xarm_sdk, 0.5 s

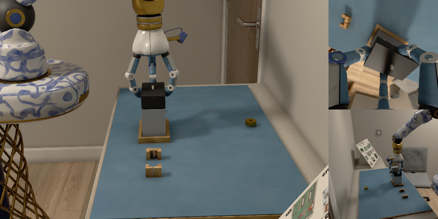R 470 -63 124, 2 -1 -100, 29 -96 1, 59, tips 0 -35 146, 34 20 146, -33 20 146. Camera 777 -1006 471, -26 89 -38, 96 28 -2
arm.set_servo_cartesian([469.6, -63.0, 123.9, 179.2, -1.1, 17.1])
arm.set_gripper_position(353)
arm.move_thumb(0.0, -35.0, 146.0)
arm.move_index(33.7, 19.8, 146.3)
arm.move_middle(-32.9, 20.1, 146.3)

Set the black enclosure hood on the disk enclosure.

arm.set_servo_cartesian([469.5, -63.4, 120.3, 179.3, -1.1, 17.1])
arm.set_gripper_position(362)
arm.move_thumb(0.0, -36.2, 146.0)
arm.move_index(34.9, 20.4, 146.3)
arm.move_middle(-34.2, 20.7, 146.3)
